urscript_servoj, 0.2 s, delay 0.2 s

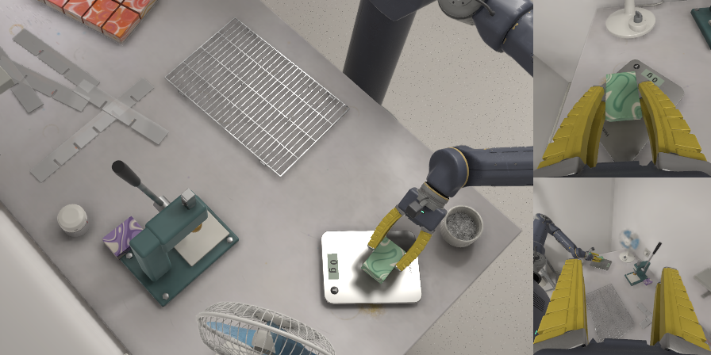R joints 93 41 -22 120 -99 91 -6, 406 -119 647, 31 91 -28, 95 -31 3, 110. L joints 45 101 -84 138 12 -61 -59, 418 561 88, 78 26 -56, 31 -95 0, 53. Camera 899 764 1488, -23 -32 -92, -85 52 3
servoj([1.6297, 0.7087, -0.3842, 2.0903, -1.7356, 1.5949, -0.1038]) # right
rq_move(0) # right
servoj([0.7816, 1.7589, -1.4680, 2.4023, 0.2128, -1.0642, -1.0252]) # left
rq_move(132) # left

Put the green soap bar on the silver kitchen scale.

servoj([0.7462, 1.6919, -1.5371, 2.3509, 0.0827, -1.0967, -0.9191]) # left
rq_move(50) # left
